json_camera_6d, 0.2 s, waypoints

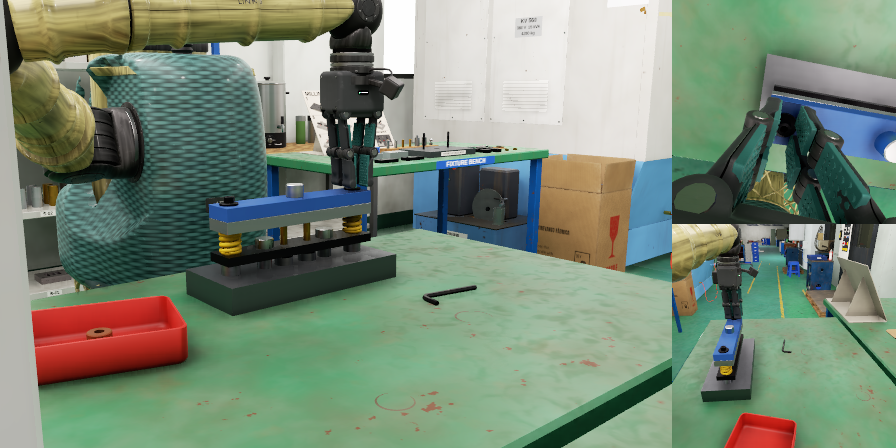R 24 -74 1010, 0 98 19, -84 11 -54, 17. Base. Camera 1125, 0 -98 -19
{"arm": {"position": [0.024, -0.074, 1.010], "rotation": [0.550, 0.158, -0.820, -0.835, 0.109, -0.539], "gripper": 0.017}, "base": [0.000, 0.000, 0.000]}

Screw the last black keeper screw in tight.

{"arm": {"position": [0.024, -0.073, 1.011], "rotation": [0.860, 0.095, -0.501, -0.510, 0.170, -0.843], "gripper": 0.017}, "base": [0.000, 0.000, 0.000]}
